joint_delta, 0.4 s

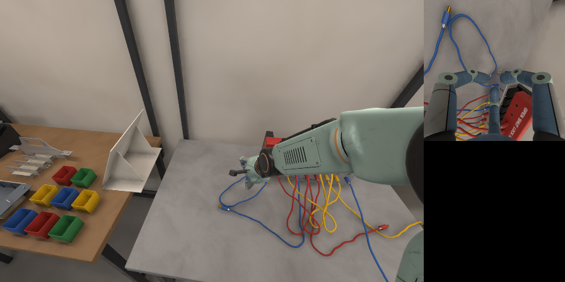R joints -15 14 124 -3 6 28, 495 138 1027, 50 15 -85, 86 -23 46, 23, tips 0 -20 133, 17 10 133, -17 10 133. Torso joints 305. Base. Camera 54 222 1565, 75 11 -66, 14 -99 0

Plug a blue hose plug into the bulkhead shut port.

R476537443407575357501i500500501m500500500 B500500500
